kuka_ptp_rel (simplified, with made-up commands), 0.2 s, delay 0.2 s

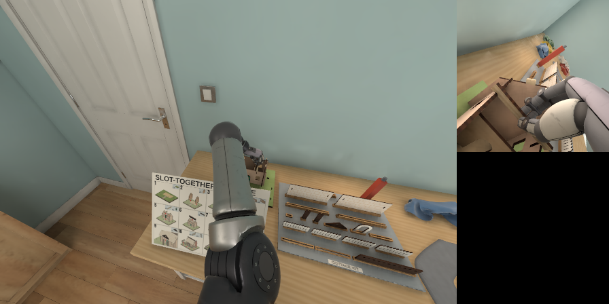R joints -47 120 128 61 -40 -70 125, 77 -672 126, -25 -1 -97, -97 -4 25, 0, tips 12 34 104, 19 46 105, 6 46 104, -9 36 47. Torso joints 795. Base. Head -75 40. Camera 71 -84 677, 21 -74 -64, -96 -27 0

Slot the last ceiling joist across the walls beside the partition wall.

PTP_REL {A1 -0.74, A2 -0.57, A3 0.89, A4 -0.82, A5 -0.21, A6 -0.24, A7 0.01}
